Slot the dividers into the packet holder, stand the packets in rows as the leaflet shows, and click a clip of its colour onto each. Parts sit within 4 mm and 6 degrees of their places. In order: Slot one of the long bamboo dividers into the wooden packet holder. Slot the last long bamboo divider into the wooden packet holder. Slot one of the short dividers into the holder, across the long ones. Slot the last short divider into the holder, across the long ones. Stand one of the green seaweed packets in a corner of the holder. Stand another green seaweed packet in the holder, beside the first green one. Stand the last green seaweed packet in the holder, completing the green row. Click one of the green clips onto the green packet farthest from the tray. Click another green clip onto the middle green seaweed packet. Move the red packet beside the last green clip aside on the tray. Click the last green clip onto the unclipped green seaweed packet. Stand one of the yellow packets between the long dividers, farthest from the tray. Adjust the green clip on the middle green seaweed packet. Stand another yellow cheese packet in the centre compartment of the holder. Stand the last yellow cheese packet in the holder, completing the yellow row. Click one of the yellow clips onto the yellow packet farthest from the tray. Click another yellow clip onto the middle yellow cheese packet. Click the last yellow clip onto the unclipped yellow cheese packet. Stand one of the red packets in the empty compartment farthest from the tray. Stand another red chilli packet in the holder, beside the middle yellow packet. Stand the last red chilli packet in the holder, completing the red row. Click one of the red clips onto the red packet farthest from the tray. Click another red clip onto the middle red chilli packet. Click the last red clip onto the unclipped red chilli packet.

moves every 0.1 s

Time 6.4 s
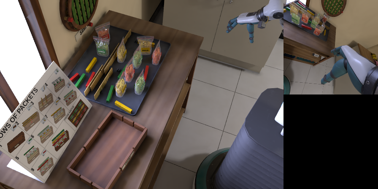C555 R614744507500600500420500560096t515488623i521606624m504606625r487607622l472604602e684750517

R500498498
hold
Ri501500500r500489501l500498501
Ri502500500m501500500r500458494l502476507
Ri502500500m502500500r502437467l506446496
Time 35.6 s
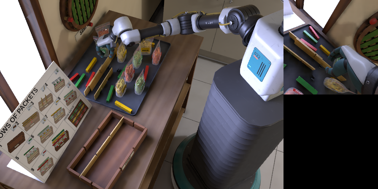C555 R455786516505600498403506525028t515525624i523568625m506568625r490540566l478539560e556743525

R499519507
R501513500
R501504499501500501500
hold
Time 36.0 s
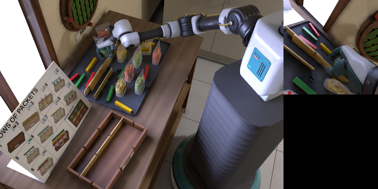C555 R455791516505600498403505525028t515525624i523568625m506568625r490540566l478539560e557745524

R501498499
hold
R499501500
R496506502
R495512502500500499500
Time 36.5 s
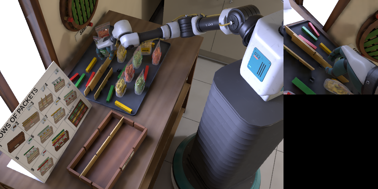C555 R454792517505600498403505525028t515525624i523568625m506568625r490540566l478539560e556746522

R497515500
R500516499500500500500
R501515499
R501511500
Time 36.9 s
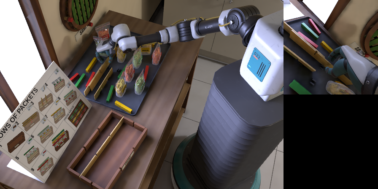C555 R453799517505600498403506525028t515525624i523568625m506568625r490540566l478539560e556749518

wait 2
R501498499
hold
Rt501507500i498496500m498496501
Rt501511500i499492498m498492497
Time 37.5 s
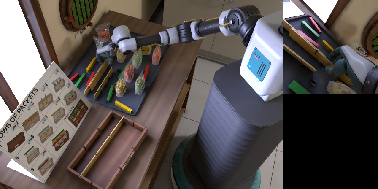C555 R453801517505600498403505525026t515526624i523567625m506568625r490540566l478539560e556749517

Rt501511499i499492498m498492497
Rt501513498i500492498m499492497
Rt502513497i499493498m500493497
Rt502511497i499493498m501493497
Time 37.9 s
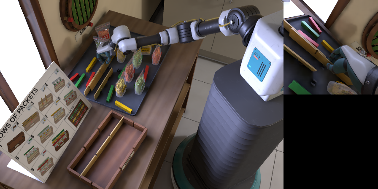C555 R453801517505600498403505525001t517541623i522558623m504557622r490540566l478539560e556749517

Rt502513496i499493497m501493497
Rt501515495i499492497m500493496
Rt501517494m500493496
Rt501519492
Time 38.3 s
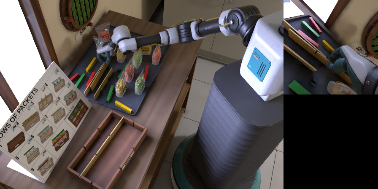C555 R453801517505600498403506525000t517542624i521557623m504555621r490540566l478539560e556749517

Rt501520491
Rt500520491
hold
hold
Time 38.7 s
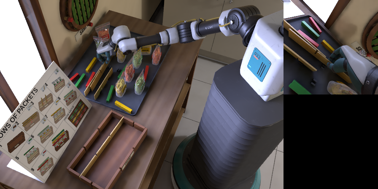C555 R453801517505600498403506525000t517543623i521557623m504555621r490540566l478539560e556749517

R501488500
R501477500
R501465499
R501458499
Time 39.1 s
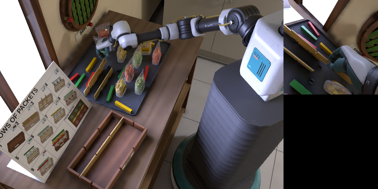C555 R453791517505600498403505525000t516543623i521558623m504555621r490540566l478539560e556746521

R501450499
R502445498500501500500
R506445492500503500500
R511449484500505500500
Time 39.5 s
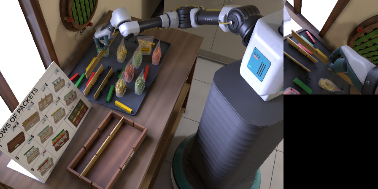C555 R454771515505600498404505527000t516543623i521558623m504555621r490540567l478539560e554736529

R518455475499508499500
R522461468499511499500
R524469465499512500500
R523475465500512500500
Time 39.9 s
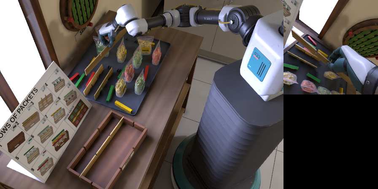C555 R463756503504600497409505541000t516543623i521558623m504555621r490540567l478539560e552735529

R520481470500511500500
R515485476500508499500
R508491487500504499500
R503496494
